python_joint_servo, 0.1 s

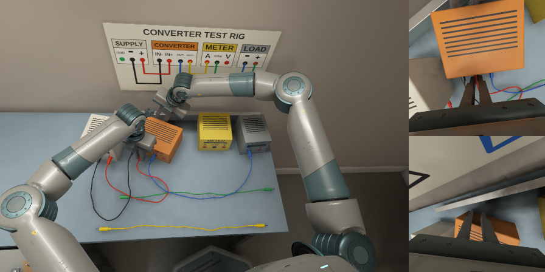R joints 104 20 -115 79 -76 51 -76, 762 -40 65, 25 28 -93, -70 -61 -37, 23. L joints 90 24 -92 90 90 -88 19, 644 86 43, 0 0 -100, -74 -67 0, 10. Torso joints 600. Base. Camera 196 141 931, 42 -31 -85, -45 -89 10
right.servo_j([1.808, 0.343, -2.012, 1.380, -1.328, 0.886, -1.329])
right.gripper.move(0.023)
left.servo_j([1.572, 0.414, -1.601, 1.579, 1.567, -1.542, 0.330])
left.gripper.move(0.010)
torso.move(0.600)
base.move(0.000, 0.000, 0.000)

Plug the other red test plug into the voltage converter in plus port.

right.servo_j([1.803, 0.336, -2.005, 1.376, -1.314, 0.895, -1.338])
left.servo_j([1.568, 0.395, -1.592, 1.553, 1.559, -1.525, 0.322])
left.gripper.move(0.000)
